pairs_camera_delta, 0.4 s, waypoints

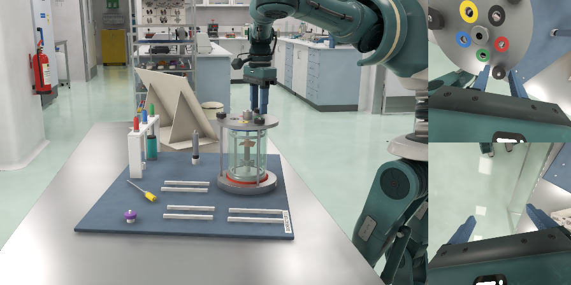R 464 -350 1584, 0 96 27, -86 14 -49, 110. L 129 -99 1281, 0 96 27, -42 -25 87, 41. Base. Camera 474, 0 -96 -27

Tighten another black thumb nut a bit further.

R: position x=+0 y=+0 z=+0 | L: position x=+0 y=+2 z=+0 rotation rx=+0.0 ry=+0.1 rz=+0.1 | base forward=+0 left=+0 turn_left=+0.0
